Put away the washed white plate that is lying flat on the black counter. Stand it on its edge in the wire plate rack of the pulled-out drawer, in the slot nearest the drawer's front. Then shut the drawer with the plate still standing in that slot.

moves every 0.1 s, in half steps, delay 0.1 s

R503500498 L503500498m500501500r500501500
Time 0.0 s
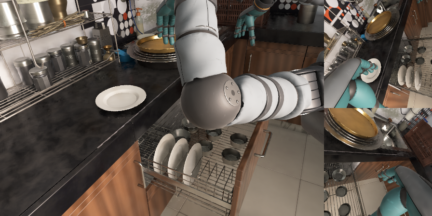C533 R575572482500600500476500597096t515488623i521606624m504606625r487607622l472604602e646539444 L508546392500600500524500403096t515512623i521394624m504394625r487393622l472396602e513541319

L499504503503498501500t500494501i500506501m500506500r500506500l500504502
L493514514504494502500t500489501i500511501m500512500r500512500l500509504
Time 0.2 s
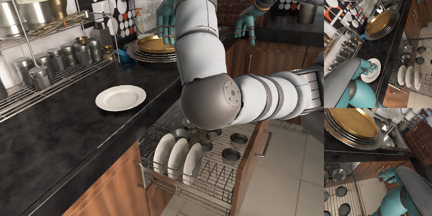C533 R575572482500600500476500597096t515488623i521606624m504606625r487607622l472604602e646539444 L508546392500600500524500403096t515512623i521394624m504394625r487394622l472396602e513541319

L482530528508488505500t500489501i500512501m500512500r500512500
R502498499 L474544541513482506500t500487500i500512500m500512500r500512500
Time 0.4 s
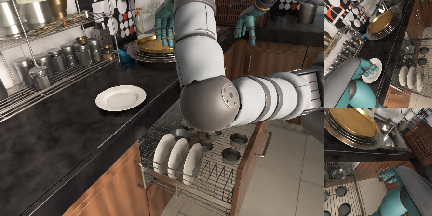C533 R575572482500600500476500597096t515488623i521606624m504606625r487607622l472604602e646539444 L507548394499600502528502404086t515504624i521403626m504402625r488402622l472402605e513542319

L468554549517480508500t500488500i500512500m500512500r500512500l501505503
L465560556518476510500t500488500i500511500m500512500r500512500l501510503
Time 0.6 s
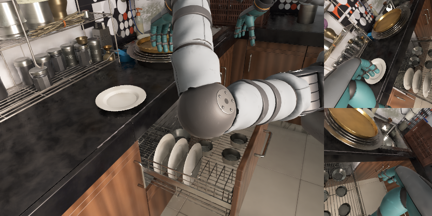C533 R575572482500600500476500597096t515488623i521606624m504606625r487607622l472604602e646539444 L503554400497600507534508406073t515497624i521410626m504409625r488409622l472404606e512545319

L464562559518474510500t500487500i500511500m500512500r500512500l501514503
L462562560518474510500t500489500i500512500m500512500r500512500l500516501
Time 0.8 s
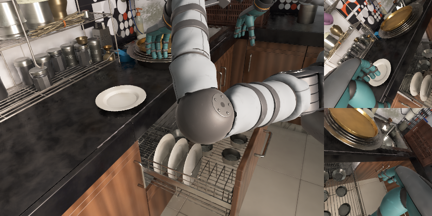C533 R574572482500600500476500597096t515488623i521606624m504606625r487607622l472604602e645539444 L498561407492599513543515411058t515490624i521417626m504417625r488416622l473411609e511547319

L462562560518474510500t500490500i500512500m500512500r500512500l500512500
L465564556519476511500t500491500i500513500m500512500r500512500l500511500
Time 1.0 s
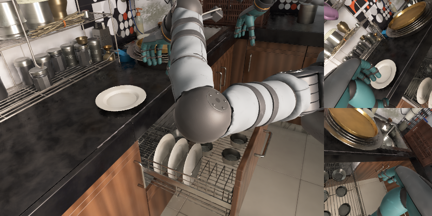C533 R575572482500600500476500597096t515488623i521606624m504606625r487607622l472604602e646539444 L494568414487597519551522417043t515483624i521424626m504424625r488424622l473421609e511547320

L469562548521478515500t500491500i500506500m500505500r500505500l500505500
L474558541522478516500t500495500i500505500m500505500r500505500l500505500
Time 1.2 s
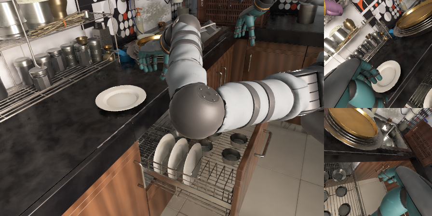C533 R575572482500600500476500597096t515488623i521606624m504606625r487607622l472604602e646539444 L489575420481595524556530423031t515478624i521432626m504431625r488431622l473427609e509548322

L478554533522480519500t500494499i500505499m500503500l500504500
L484550527523482521500t500499500i500502500l500502500
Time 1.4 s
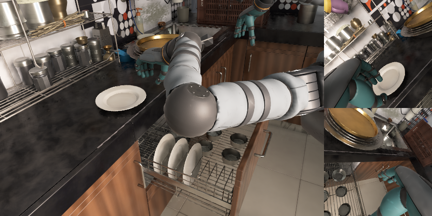C533 R575572482500600500476500597096t515488623i521606624m504606625r487607622l472604602e646539444 L486581425473592530560540431026t515474624i521434626m504433625r488433622l473429609e507549325

L487546520521484522500t500495499i500503499m500501499l500502500
L489542516521486522500t501487497i500506499m500503499
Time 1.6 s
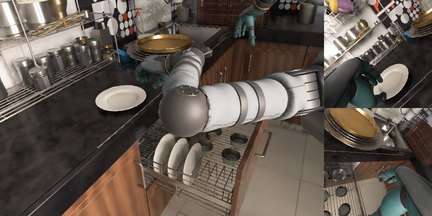C533 R575572482500600500476500597096t515488623i521606624m504606625r487607622l472604602e646539444 L484587428464587535561550438022t515472624i521436625m504435625r488434622l473431609e505551328

L493540512522488524500t500499500i500500499m500501500
L495538508521488525500i500497501m500499501
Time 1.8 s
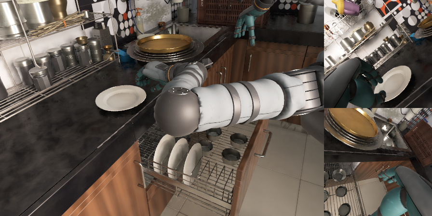C533 R575572482500600500476500597096t515488623i521606624m504606625r487607622l472604602e646539444 L482591430456580540559560446013t516466623i521439625m504436625r488434622l472432609e503554331

L496536505521488525500i500495501
L498534504521488525500m500499500
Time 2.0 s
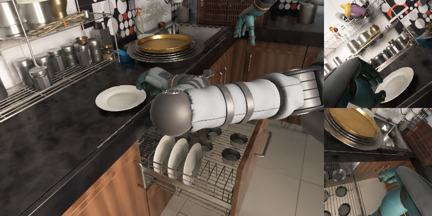C533 R575572482500600500476500597096t515488623i521606624m504606625r487607622l472604602e646539444 L481595431447572544556569453018t515469624i521436625m504435625r488434622l472432609e501557335

L499528503517492522500
L501520502514494517500
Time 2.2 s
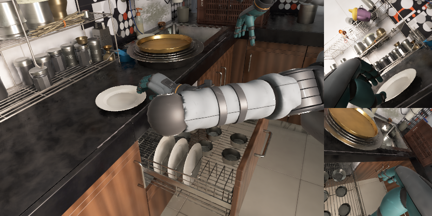C533 R575572482500600500476500597096t515488623i521606624m504606625r487607622l472604602e646539444 L481599431439564547551577461021t515471624i521435625m504435625r488434622l472432609e499561341

L502512499509496511500
hold
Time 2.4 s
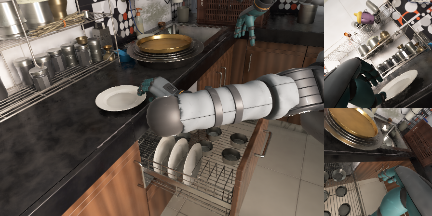C533 R575572482500600500476500597096t515488623i521606624m504606625r487607622l472604602e646539444 L481601432434558548547581466021t515471624i521435625m504435625r488434622l472432609e498564344

hold
hold
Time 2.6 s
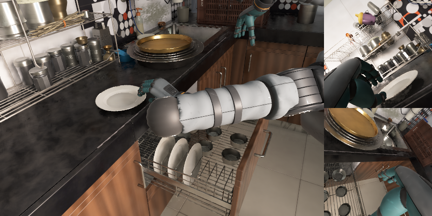C533 R575572482500600500476500597096t515488623i521606624m504606625r487607622l472604602e646539444 L480601432434557548546582467021t515471624i521435625m504435625r488434622l472432609e497565345

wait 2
L503496498
L505496497
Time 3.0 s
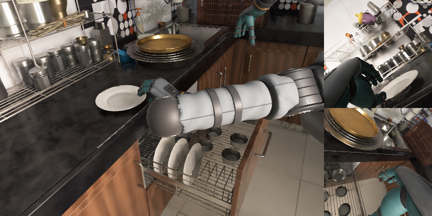C533 R575572482500600500476500597096t515488623i521606624m504606625r487607622l472604602e646539444 L480601432434557548546582466021t515471624i521435625m504435625r488434622l472432609e497565345

hold
hold
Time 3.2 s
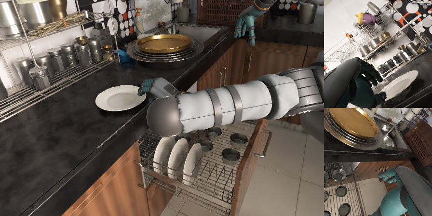C533 R575572482500600500476500597096t515488623i521606624m504606625r487607622l472604602e646539444 L481601431434557548546582466021t515471624i521435625m504435625r488434622l472432609e498565345

L500502500
L493512504
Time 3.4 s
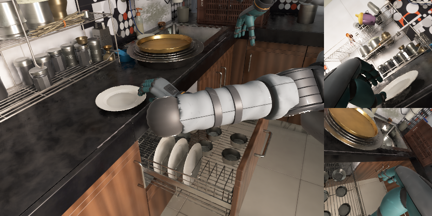C533 R575572482500600500476500597096t515488623i521606624m504606625r487607622l472604602e646539444 L481601431434557548546582466021t515471624i521435625m504435625r488434622l472432609e498565345

L487524509
L483532514
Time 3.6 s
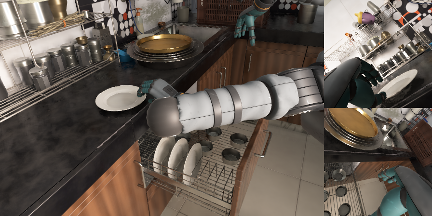C533 R575572482500600500476500597096t515488623i521606624m504606625r487607622l472604602e646539444 L479603432434557548546582466021t515471624i521435625m504435625r488434622l472432609e497566345

L481536515
L481532512
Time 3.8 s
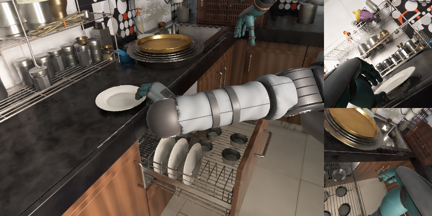C533 R575572482500600500476500597096t515488623i521606624m504606625r487607622l472604602e646539444 L477607434434557548546582466021t515471624i521435625m504435625r488434622l472432609e497567347

L483526511
L485514510
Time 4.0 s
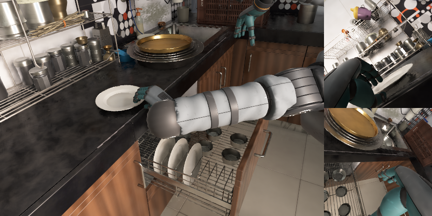C533 R574572482500600500476500597096t515488623i521606624m504606625r487607622l472604602e646539444 L475611436434557548546582466021t515471624i521435625m504435625r488434622l472432609e497569349

L486504511
L481500515t500502501
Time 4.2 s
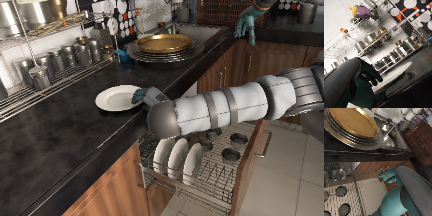C533 R575572482500600500476500597096t515488623i521606624m504606625r487607622l472604602e646539444 L473612437434557548546582466019t515470624i521435625m504435625r488434622l472432609e497571350

L478500517t500503501
L476500515
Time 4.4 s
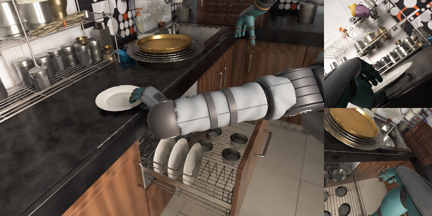C533 R575572482500600500476500597096t515488623i521606624m504606625r487607622l472604602e646539444 L470612439434557548546582466019t515469624i521435625m504435625r488434622l472432609e497571351

L481500512t500504501
L490500506
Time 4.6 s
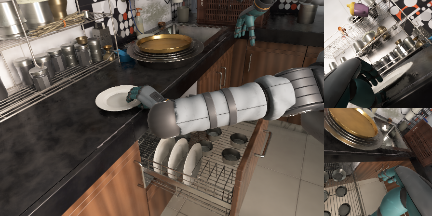C533 R575572482500600500476500597096t515488623i521606624m504606625r487607622l472604602e645539444 L468612441434557548546582466019t515469624i521435625m504435625r488434622l472432609e497572352

Lt499505501
hold
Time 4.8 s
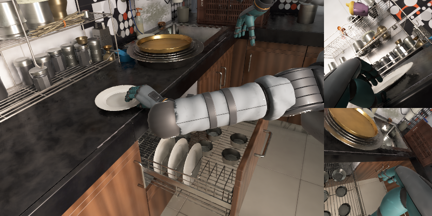C533 R575572482500600500476500597096t515488623i521606624m504606625r487607622l472604602e645539444 L467612441434557548547582466020t515470624i521435625m504435625r488434622l472432609e497572352

Lt499503500i500503500m500503500r500503500l500503500
Lt500501500i500505500m500505500r500505500l500505500
Li500505500r500505500l500505500
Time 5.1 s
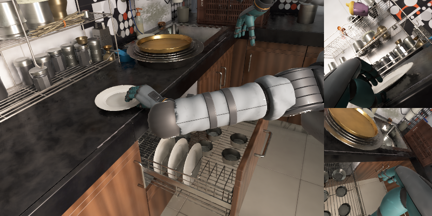C533 R575572482500600500476500597096t515488623i521606624m504606625r487607622l472604602e645539444 L467612441434557548547582466018t515470624i521436625m504436625r488436622l472433609e497572352

L502500499i500505500m500505500r500505500l500505500
Li500505500m500505500r500505500l500505500
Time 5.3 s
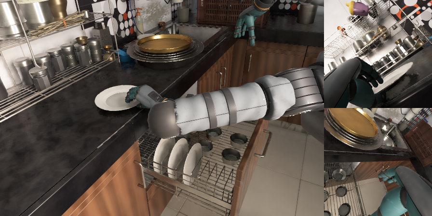C533 R575572482500600500476500597096t515488623i521606624m504606625r487607622l472604602e645539444 L467612441434557548547582466014t515469624i521440625m504440625r488439622l472437609e497572352

Li500505500m500505500r500505500l500505500
Li500506500m500505500r500505500l500505500
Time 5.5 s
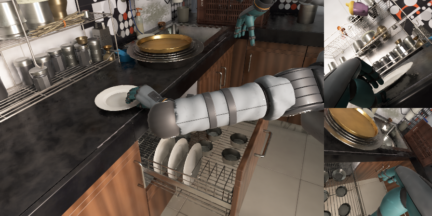C533 R575572482500600500476500597096t515488623i521606624m504606625r487607622l472604602e645539444 L467612441434557548547582466011t515469624i521443626m504443625r488442622l472440609e497572352

Li500506500m500505500r500505500l500505500
Lt500501501i500504500m500503500r500505500l500506500
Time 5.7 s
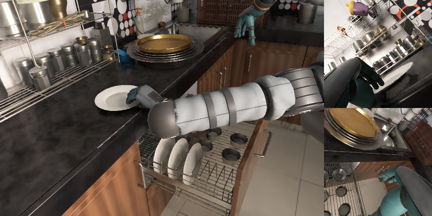C533 R575572482500600500476500597096t515488623i521606624m504606625r487607622l472604602e645539444 L467612441434557548547582466008t515469624i521446626m504445625r487445622l472443609e497572352

Lt500494499i500503498m500501499r500505500l500505500
Lt501484495i499507496m500502498
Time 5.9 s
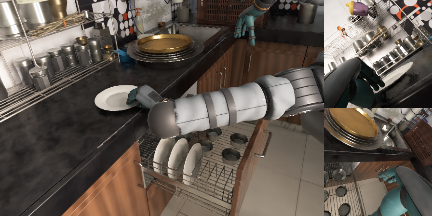C533 R575572482500600500476500597096t515488623i521606624m504606625r487607622l472604602e645539444 L467612441434557548547582466006t515469624i521448626m504448625r487448622l472446609e497572352

Lt503474490i499511494m500504497
Lt503475489i499512494m500505497r501505497
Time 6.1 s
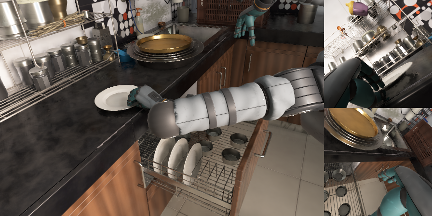C533 R575572482500600500476500597096t515488623i521606624m504606625r487607622l472604602e646539444 L467612441434557548546582466001t515465623i521450624m504448624r487449622l472448609e497572352

Lt503475490i499514494m501507497r501506497l501502500
Li499515494l501503500
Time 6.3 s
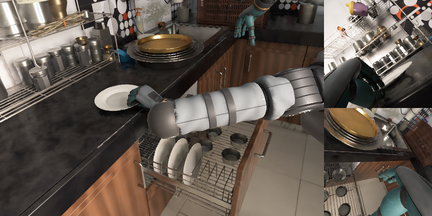C533 R575572482500600500476500597096t515488623i521606624m504606625r487607622l472604602e646539444 L467612441434557548546582466000t516464623i521450624m504449624r487449622l472448609e497572352

hold
Lt502475489l500501500
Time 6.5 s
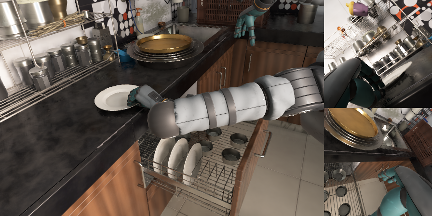C533 R575572482500600500476500597096t515488623i521606624m504606625r487607622l472604602e646539444 L467612441434557548546582466000t515464623i518450625m505449624r487450622l473450609e497572352

Li503514493
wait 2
L503502498
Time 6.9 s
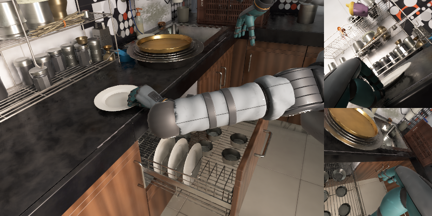C533 R575572482500600500476500597096t515488623i521606624m504606625r487607622l472604602e646539444 L467612441434557549546582466000t515465623i517451624m505450624r487451621l472451609e497572352

hold
hold
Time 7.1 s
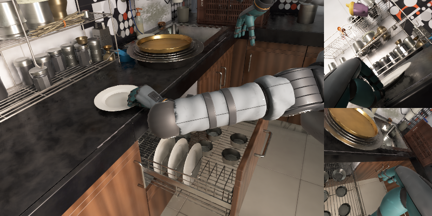C533 R575572482500600500476500597096t515488623i521606624m504606625r487607622l472604602e646539444 L467612441434557548546582466000t515465623i517451624m505450624r487450622l472451609e497572352

hold
L503480498498498497500
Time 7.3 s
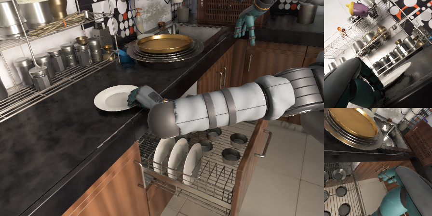C533 R575572482500600500476500597096t515488623i521606624m504606625r487607622l472604602e646539444 L467612441433557548546582466000t515465623i517451624m505450624r487450622l472451609e497572352

L503460498497498495500
L503440498497500495500
